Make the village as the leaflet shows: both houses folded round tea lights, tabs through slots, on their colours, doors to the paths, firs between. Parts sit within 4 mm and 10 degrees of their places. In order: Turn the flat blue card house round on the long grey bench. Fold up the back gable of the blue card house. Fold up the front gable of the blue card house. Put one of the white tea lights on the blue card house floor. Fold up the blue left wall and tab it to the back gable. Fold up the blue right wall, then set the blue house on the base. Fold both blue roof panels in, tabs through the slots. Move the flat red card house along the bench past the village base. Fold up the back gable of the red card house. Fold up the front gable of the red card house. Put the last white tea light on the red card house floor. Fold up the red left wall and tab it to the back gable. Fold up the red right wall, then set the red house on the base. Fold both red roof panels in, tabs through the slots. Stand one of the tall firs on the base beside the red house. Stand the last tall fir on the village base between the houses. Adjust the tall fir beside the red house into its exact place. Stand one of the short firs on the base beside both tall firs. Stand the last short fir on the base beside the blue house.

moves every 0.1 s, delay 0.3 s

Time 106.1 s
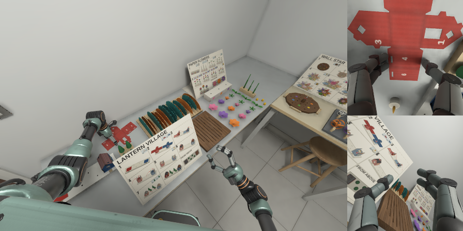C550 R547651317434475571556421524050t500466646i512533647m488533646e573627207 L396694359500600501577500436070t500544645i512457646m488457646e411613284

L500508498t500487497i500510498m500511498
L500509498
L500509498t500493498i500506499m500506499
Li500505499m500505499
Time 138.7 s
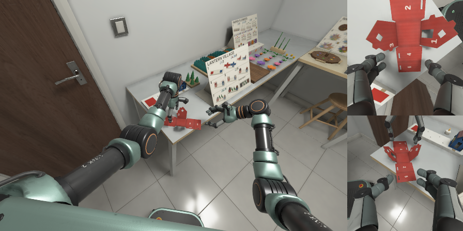C550 R544638361427561530528487595051t500466646i512533647m488533646e574619266 L496643377500600501474500403085t500552645i512450646m488450647e470594301

L499498499
hold
hold
Lt500503501i500496501m500496501
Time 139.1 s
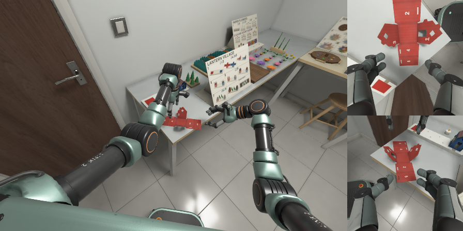C550 R544638361427561530528487595051t500466646i512533647m488533646e574618266 L496638377500600500474500403085t500552645i512450646m488450647e470592302

Lt500511502i500489502m500488502
Lt500515502i500485502m500481501
Lt500518499i500485500m500482499
Lt500511499i500486499m500488498
Lt500508499
Lt500504499i500495499
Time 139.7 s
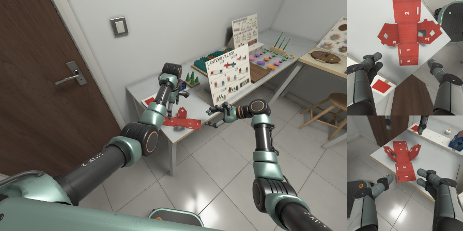C550 R544638361427561530528487595051t500466646i512533647m488533646e574619266 L496638377500600500475500403112t500564647i512437648m488435648e470593302

hold
R500498499t500505500i500496500m500496500 L496499498t500496500i500504500m500504500
R500494499t500513500i500488500m500488500 L477499497501503500500t500497501i500502501m500503501
R499490499i500488500 L457500496502506500500t500493502i500505502m500506502
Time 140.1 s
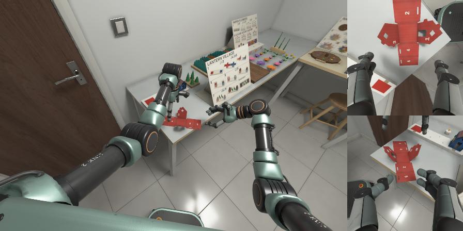C550 R544638361427561530528487595051t500466646i512533647m488533646e574619266 L496638377500600500475500403126t500575646i512426647m488427646e470593302

R498492499t500502499i500496500m500496500 L446502495502507500500t500496500i500504500m500505500
R498496499t500506498i500496499m500496499 L446501494502508500500t500493499i500508499m500508499
Rt500503500i500496500m500497500 L445501494502508501500t500492499i500508499m500508499
Rt500505499i500496499m500497499 L446501494502508501500t500492499i500509499
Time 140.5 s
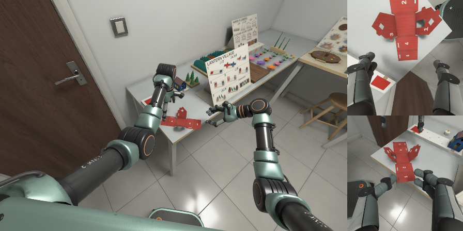C550 R544636361427561530528486595030t500477646i512523647m488524647e574618266 L484638376500600502469502405122t500570647i512429648m488431648e463600299

Rt500508497i500493498m500493498 L447501495501507500500t500493499i500509499m500504499
Rt500501500i500499500m500498500 L446501495501507500500t500494500m500508500
Rt500503500i500498500m500498500 L446501495502507500500t500494500i500504500m500505500
Rt500507498i500494499m500495499 L447501495502507500500t500494500i500505500m500508500
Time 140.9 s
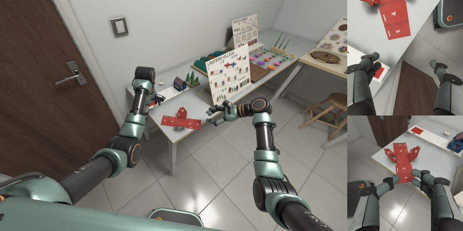C550 R544636361427561530528487595024t500480645i512520646m488521646e575618267 L462639374500600505459505409103t500560646i512441647m488440647e449608297

Rt500500501i500499500m500500501 L447500495502507501500t500493499i500505500
Rt500496502i500502501 L446501494502508501500t500493500i500509500m500509500
L448501494502508500500t500493500i500511500m500506500
Rt500496501 L447501494502507500500t500493500i500508500m500509500
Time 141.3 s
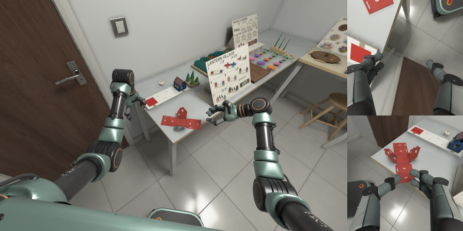C550 R545636361427561530528487595013t500486643i512515645m488516645e575618267 L440639372501600508449507414089t500553646i512447647m488448646e431611294

Rm500501500 L447500495502507500500t500494500i500505500m500510500
L446501495501507500500t500494500i500505500
L446501494500507501500t500494500i500505500
L447501492499507501500t500496500i500505500m500505500
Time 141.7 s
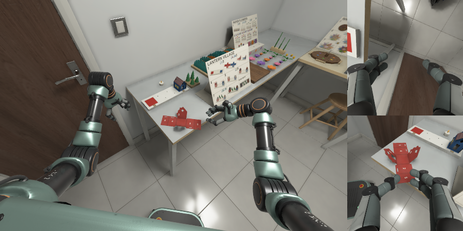C550 R545636361427561530528487595021t500480646i512518646m488518646e575618267 L418640370501599510440509420071t500545646i512457646m488456646e412609289

L448501491498507501500t500495500i500505500
L448501491497507501500t500498500i500502500m500502500
L448501491496507501500t500493499i500505499m500505499
L449501491496506501500t500498500i500502500m500502500
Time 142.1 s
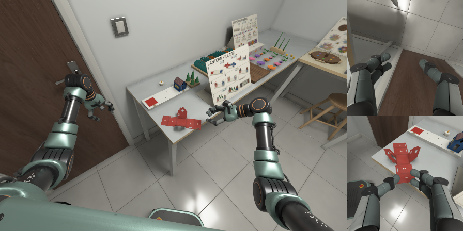C550 R545636361427561530528487595022t500480645i512519647m488519646e575618267 L395641368502600510432508427059t500539646i512462647m488464646e397603285

L449501490496506501500t500493499i500506500m500505500
L453500490496506501500t500501501i500500501m500498501
L470500493497504501500t500502500
L489499497i500498500
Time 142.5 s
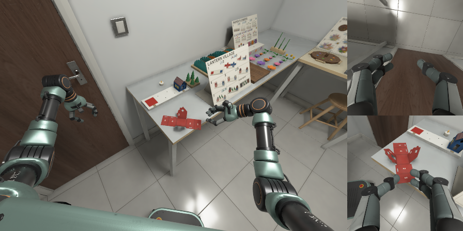C550 R545636361427562530528487595022t500480645i512519647m488519646e575618267 L373642364502600504425504434050t500534645i512466646m488467646e389595286

Lm500499500
hold
hold
hold
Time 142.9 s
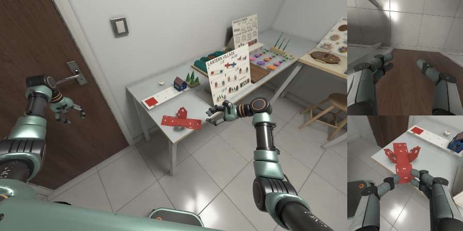C550 R545636361427562530528487595022t500480645i512519647m488519646e575618267 L362643362501600500422501437052t500535645i512466647m488466647e388592287

R501499499 L502499499
R502499499
L502498499
hold
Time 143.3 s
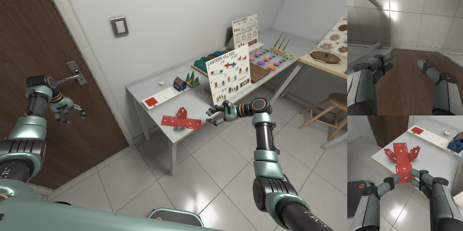C550 R545636361427562530528487595022t500480645i512519647m488519646e575618267 L363643363501600500422501437052t500536645i512466647m488466647e388592287

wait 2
B502497499
B509489494
B518478488
R505501501 L505498501500500501500 B526467483
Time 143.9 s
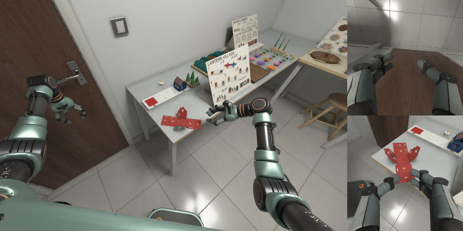C550 R545636361427562530528487595022t500480645i512519647m488519646e576618267 L363643363501600500422501437052t500536645i512466647m488466647e389592288

B533458479
B537452476
B538451475
B535454476
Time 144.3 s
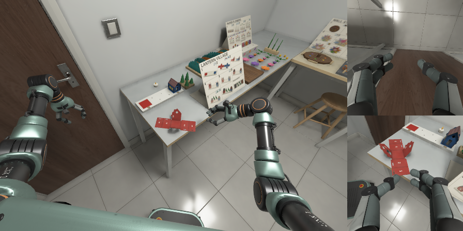C550 R546636362427562530528486595022t500480645i512519647m488519646e580618269 L364643363501600501422501437052t500536645i512466647m488466647e393592291

B531460479
B524469483
B517478488
B508491495
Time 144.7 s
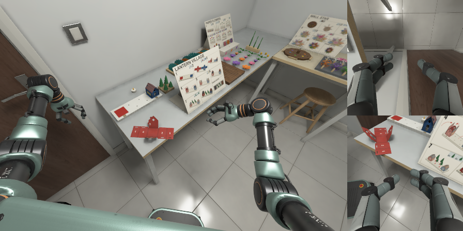C550 R545636361427561530528487595022t500480645i512519647m488519646e576618266 L362643362500600500422500437052t500536645i512466647m488466647e389592288

B507498497
B515500494
B529498489
B542496485
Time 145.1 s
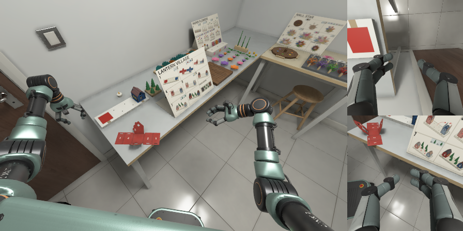C550 R544636360427561530528487595022t500480645i512519647m488519646e574618266 L362642362500600500422500437052t500536645i512466647m488466647e386592286

B550494482
B556493479
B560493477
B559494478
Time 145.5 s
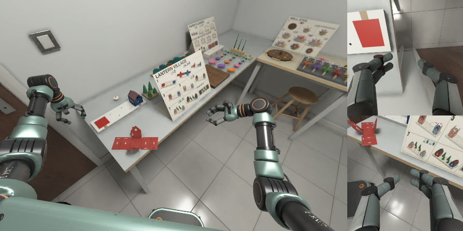C550 R545635362427562530528486595022t500480645i512519647m488519646e577618270 L363643363501600501422501437052t500536645i512466647m488466647e390592292

B554494480
B548495482
B541495484
B530497488
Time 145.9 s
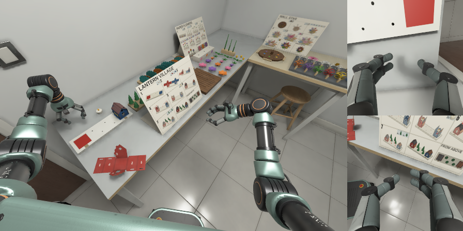C550 R545636361427562530528487595022t500480645i512519647m488519646e576618268 L363643362500600500422500437052t500536645i512466647m488466647e389592290

B516498494
hold
hold
L500497497
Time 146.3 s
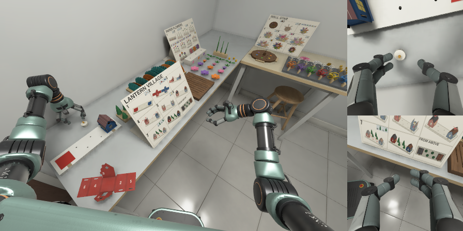C550 R545636360427562530528487595022t500480645i512519647m488519646e575618265 L362643362500600500422500437052t500536645i512466647m488466647e387592285

hold
hold
hold
hold
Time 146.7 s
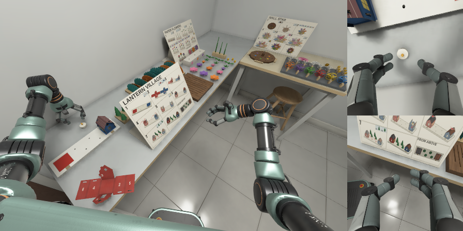C550 R545635361427562530528486595022t500480645i512519647m488519646e576618268 L363642363500600501422501437052t500536645i512466647m488466647e388592288

hold
hold
hold
L501513501
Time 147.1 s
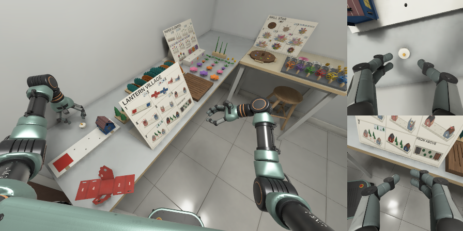C550 R545636361427562530528487595022t500480645i512519647m488519646e575618266 L363643363500600500422501437052t500536645i512466647m488466647e388592287

L501526502
L501529501
L501524500500500501500
L501521499
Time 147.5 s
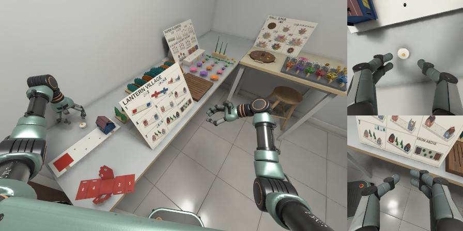C550 R545636361427562530528487595022t500480645i512519647m488519646e575618267 L363646363501600500422501437052t500536645i512466647m488466647e390593288

L501517499
L501509499
L500502499
hold
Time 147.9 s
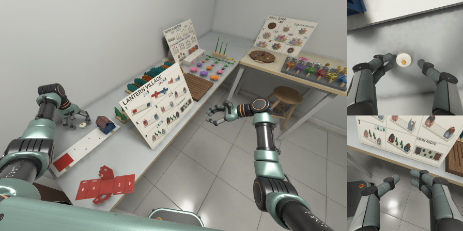C550 R545636361427562530528487595022t500480645i512519647m488519646e575618267 L363657364500600500422500437052t500536645i512466647m488466647e393595290

Lt500492500i500508500m500509500
Lt500488500i500512500m500512500
Lt500488500i500512500m500512500
Lt500498500i500501500m500501500
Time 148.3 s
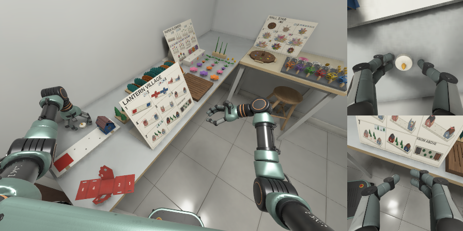C550 R545636361427562530528487595022t500480645i512519647m488519646e575618267 L363659364500600500422500437052t500536645i512466647m488466647e393595290

Lt500496499i500503499m500504499
Lt500492498i500506498m500507498
Lt500488497i500510498m500510498
Lm500509498
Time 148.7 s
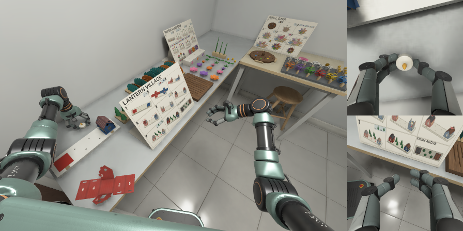C550 R545636361427562530528487595022t500480645i512519647m488519646e575618267 L363659364500600500422500437031t500525645i512476646m488477647e393595290

hold
hold
L501495499t500490497
L501490499
L501479499
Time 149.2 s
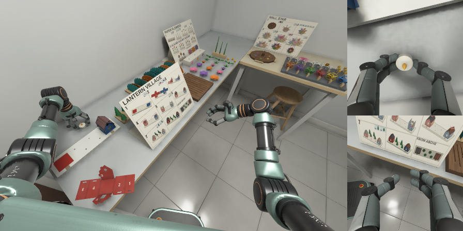C550 R545636361427562530528487595022t500480645i512519647m488519646e575618267 L363659364500600500422500437028t500523645i512478646m488478646e393595290

L502469498
L507464494501503500500
L514466489501507500500
L525474483502512500500
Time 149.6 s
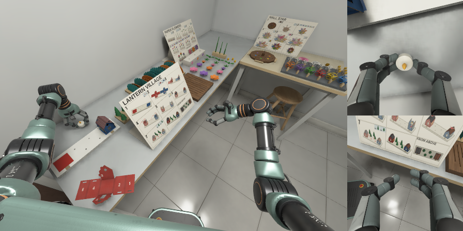C550 R545636361427562530528487595022t500480645i512519647m488519646e575618267 L363651364500600500422500437028t500523645i512478646m488478646e391594289

L535481477502516500500
L540485473502519500500
L541485473502519499500
L541485473502520499500
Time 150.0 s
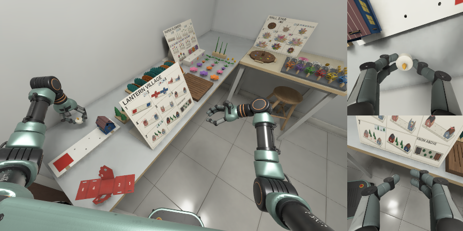C550 R545636361427562530528487595022t500480645i512519647m488519646e575618267 L372640358499600503413501450028t500523645i512478646m488478646e384596278

L538486475502518499500
L525491483502512499500
L510496493
hold
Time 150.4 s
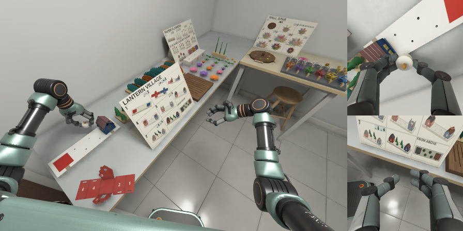C550 R545636361427561530528487595022t500480645i512519647m488519646e575618267 L389635347500600507403501476028t500523645i512478646m488478646e377595267

hold
hold
hold
B497499499
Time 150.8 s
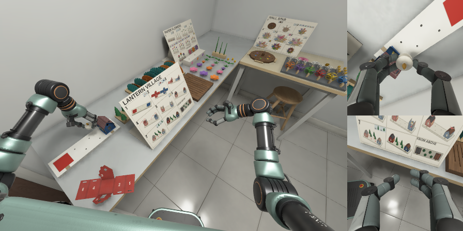C550 R545636361427562530528487595022t500480645i512519647m488519646e575618267 L391634346501600507402502480028t500523645i512478646m488478646e376594265

B488496498
B476492496
B463488493
B452485490
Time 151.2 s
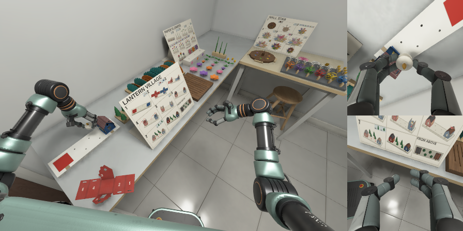C550 R545636361427562530528487595022t500480645i512519647m488519646e576618266 L391634345501600507402503480028t500523645i512478646m488478646e376594264

B444483489
B440482489
B437481488
B439481488
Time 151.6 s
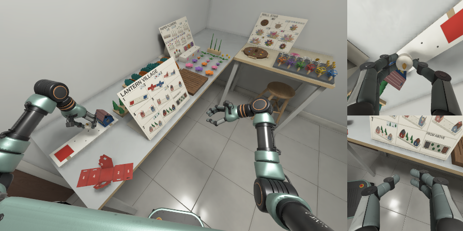C550 R545635360427561530528486595022t500480645i512519647m488519646e575618266 L391634345501600508402503480028t500523645i512478646m488478646e375593265

B443482489
B451485491
B460488492
B472491494
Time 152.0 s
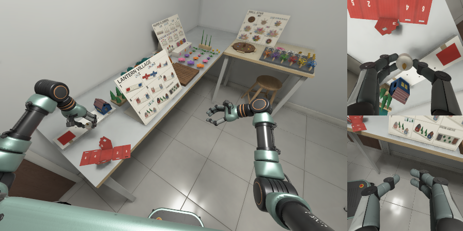C550 R545635361427561530528486595022t500480645i512519647m488519646e575618268 L391634346501600508402503480027t500523645i512478646m488478646e376594266

B486495497
hold
hold
L499500501499500500500
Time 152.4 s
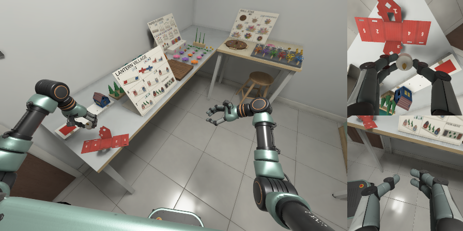C550 R545635362427561530528486595022t500480645i512519647m488519646e575618269 L391634347501600508402503480027t500523645i512478646m488478646e376594267

hold
hold
hold
L501499499
